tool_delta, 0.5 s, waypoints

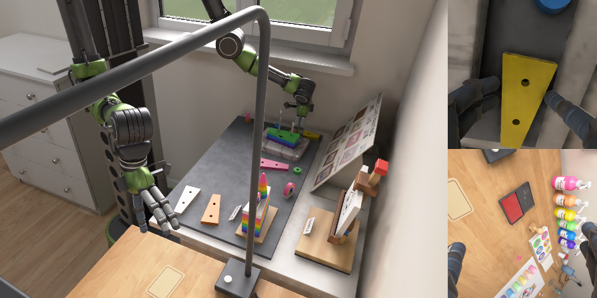R -156 579 494, 35 76 -55, 58 -64 -51, 126, tips 0 -75 146, 12 74 147, -12 74 147. L 343 800 1240, 0 100 -2, 37 2 93, 50, tips 0 34 145, 12 -34 147, -12 -34 146. Base. Camera 835, 0 59 81, 100 0 0

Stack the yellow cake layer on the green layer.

R500500500i500500500m500500500 L501501507500500500495t500497500i500504500m500504500 B500500500
